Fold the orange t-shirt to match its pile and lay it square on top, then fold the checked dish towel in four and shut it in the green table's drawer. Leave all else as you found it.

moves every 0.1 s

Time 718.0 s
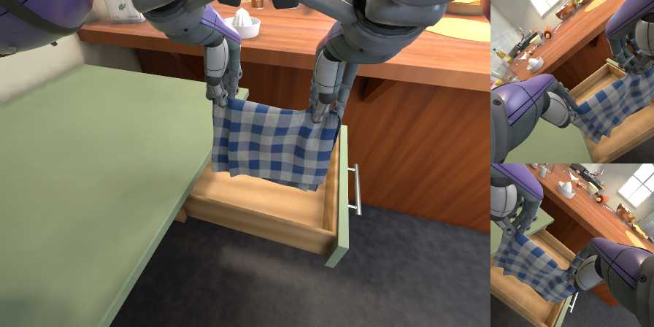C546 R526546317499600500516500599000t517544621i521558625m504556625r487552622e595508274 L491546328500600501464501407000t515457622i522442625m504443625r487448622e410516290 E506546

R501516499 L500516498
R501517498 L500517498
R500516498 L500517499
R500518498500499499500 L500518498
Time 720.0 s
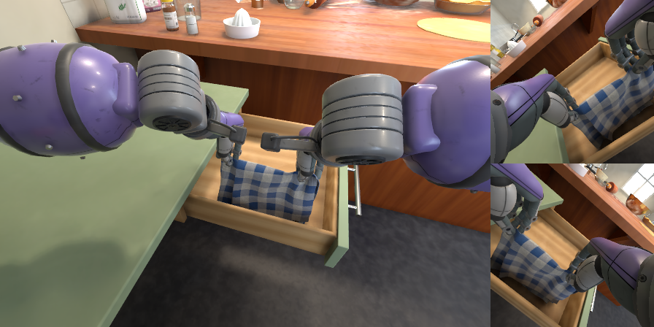C546 R527581319500600500516500599000t517544621i521558625m504556625r487552622e597526276 L492580330500600500464500407000t515457622i522442625m504443625r487448622e408533290 E506546

R504512513 L504512513
R504512513e501503500 L504512513500500500500
R504513512 L504512512
R504512513500500500500 L503512512499500500500
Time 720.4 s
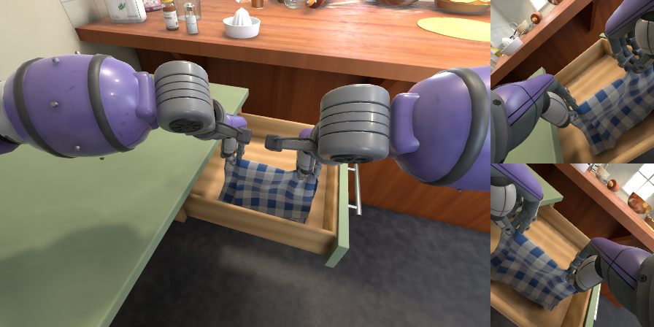C546 R529585323500600500516500599000t517544621i521558625m504556625r487552622e597528276 L493585334500600500464500407000t515457622i522442625m504443625r487448622e411536291 E506546

R504512512 L504511513
R503511512499500500500 L504512513e508502504
R504511513 L504512512
R504511513 L504511512499500500500
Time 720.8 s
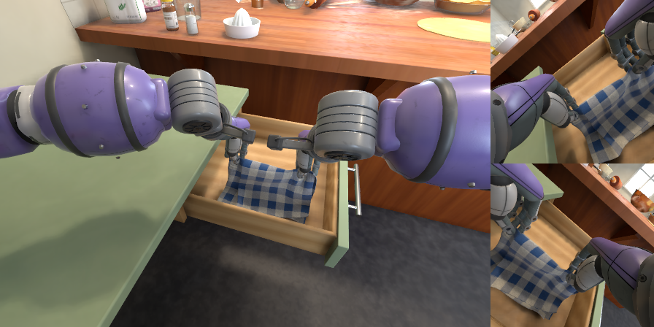C546 R530590329500600498516502599000t517544621i521558625m504556625r487552622e596530277 L495590340500600499464499407000t515457622i522442625m504443625r487448622e414537293 E506546

R504512512499500501500 L504512512
R504512512 L504512513
R504512513 L504512513500500501500
R504512513499500500500 L504511513499500501500
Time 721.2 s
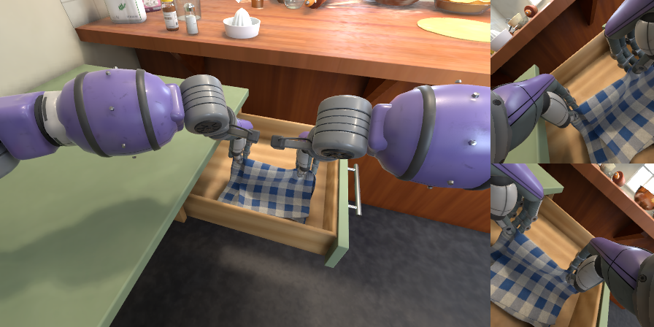C546 R532595334499600497516503599000t517544621i521558625m504556625r487552622e596533277 L497595345499600497464497407000t515457622i522442625m504443625r487448622e418540294 E506546

R504511513 L504511513
R504511512499500500500 L504511513
R504511513e496502503 L504512512499500500500
R504511513499500500500 L504512513
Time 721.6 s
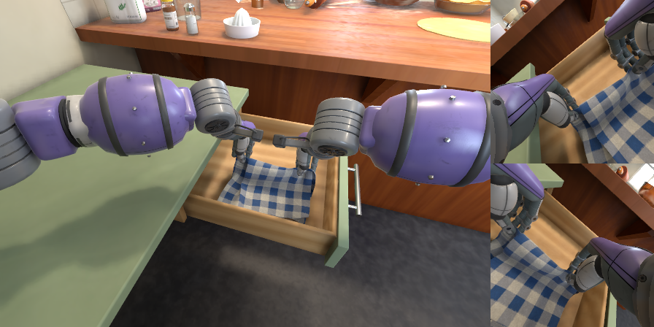C546 R533599339499600495516505599000t517544621i521558625m504556625r487552622e594535278 L498599350499600496464496407000t515457622i522443625m504443625r487448622e422542296 E506546

R504511514 L504511513499500501500
R504511513499500500500 L504510513
R504510513 L504510514
R504510513 L504510514500500500500
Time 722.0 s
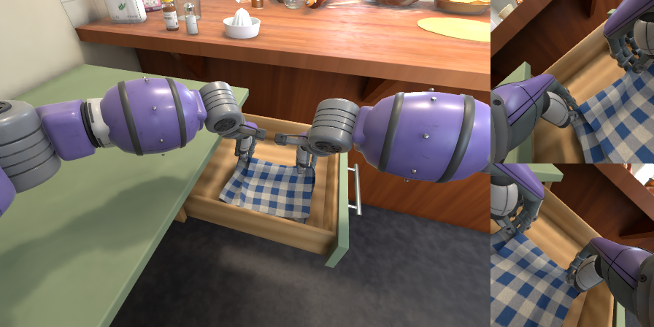C546 R535604345499600494515506599000t517544621i521558625m504556625r487552622e592537280 L500604356498600495464494407000t515457622i522443625m504443625r487448622e427544297 E506546

R504509513499500500500 L504509513499499500500
R504508512 L504508511e511500503
R503506509 L503506509
R502504506 L502504507
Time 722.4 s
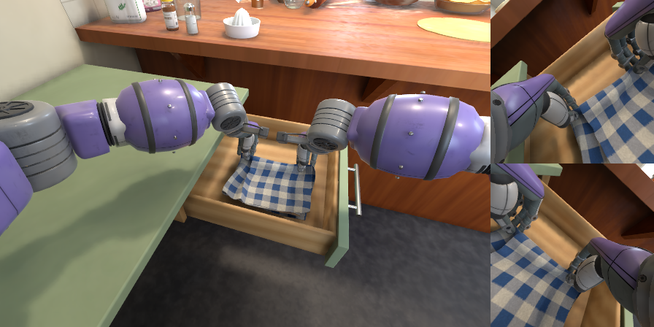C546 R537607350499600493515507599000t517544621i521558625m504556625r487552622e590539281 L501607360498600494465493407000t515457622i522443625m504443625r487448622e431545299 E506546

R501502503
hold
hold
R500500500
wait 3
L499500500
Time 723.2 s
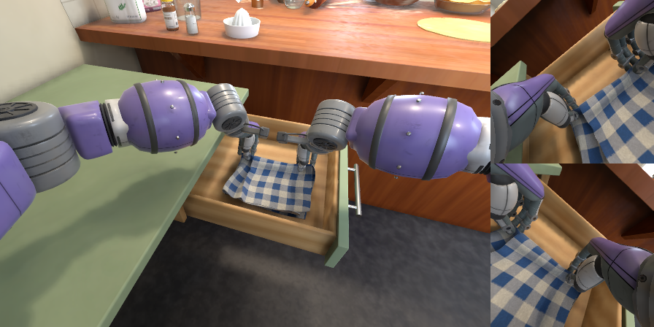C546 R537608350499600493515507599000t517544621i521558625m504556625r487552622e590539281 L501608361498600494465494407000t515457622i522443625m504443625r487448622e432545299 E506546

hold
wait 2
R500500501
R500501502 L501501501
R501502503 L501502503499501500500
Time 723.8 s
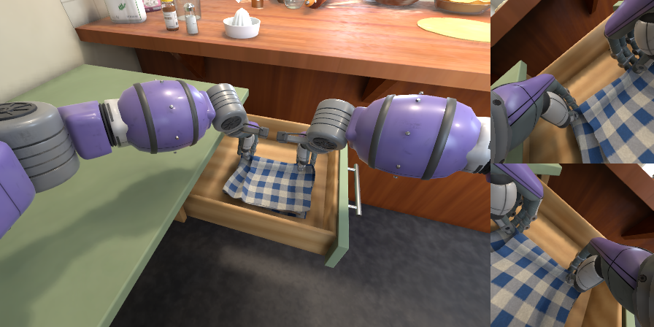C546 R537608350499600493515507599000t517544621i521558625m504556625r487552622e589539281 L501608361498600494465494407000t515457622i522443625m504443625r487448622e432545299 E506546

R502502504500500501500 L502502504
R502502505 L502502505
R501502505 L502503505
R501502505 L502503505
